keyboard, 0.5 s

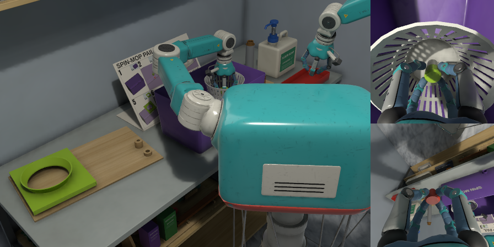R 409 652 1279, -9 96 27, -89 -20 41, 21, tips 0 -17 122, 18 0 123, 0 17 122, -17 0 122. L 118 826 1483, 0 100 0, -100 0 8, 34, tips 0 24 123, 25 0 123, 0 -23 123, -23 0 123. Base. Camera 961, -3 55 83, 100 5 0

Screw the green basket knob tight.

R> x15 thumb 0 0 -1 index 0 0 -1 ring 0 0 -1 L> f5 w1 e11 x23 thumb 0 -17 -9 index -24 0 -13 middle 0 20 -12 ring 21 0 -13
